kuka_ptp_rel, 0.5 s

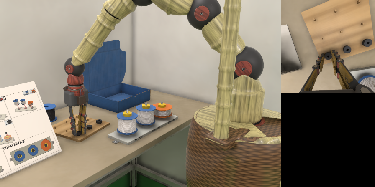R joints -31 40 20 81 0 39 -152, 590 339 38, -1 0 -100, 4 -100 0, 26. Torso joints 244. Base. Camera -512 947 596, 72 -63 -30, -66 -76 1

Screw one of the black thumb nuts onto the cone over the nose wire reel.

PTP_REL {A1 2.64, A2 -10.52, A3 2.20, A4 9.30, A5 -3.10, A6 -4.55, A7 3.48}
GRIP(14.9)
